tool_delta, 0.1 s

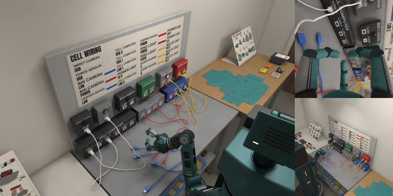R 14 853 771, -63 32 71, 42 -62 66, 24, tips 0 -20 136, 17 10 137, -17 10 137. Base. Camera 976, 1 61 79, 100 -1 0

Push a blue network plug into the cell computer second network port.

R498496504519490534501t500500500i500500500m500500500 B500500500
